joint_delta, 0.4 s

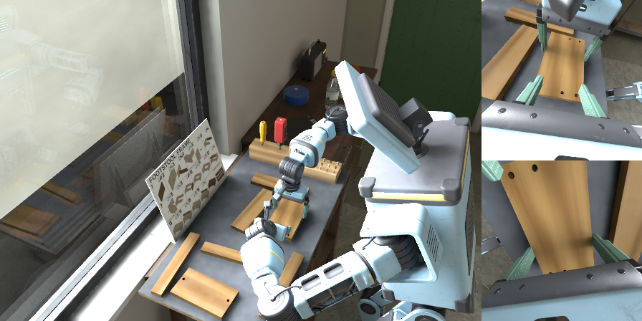R joints 97 23 -96 101 79 -82 -10, 432 -62 889, -1 0 -100, 100 0 -1, 109. L joints 79 46 -81 107 102 -41 -47, 433 57 917, 0 -79 -62, -100 0 0, 70. Torso joints 470. Base. Camera 46 1059 2078, 36 -69 -62, -90 -44 -4

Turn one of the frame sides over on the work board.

R482499492490483517495461 L484425463451446545529500 B500500500
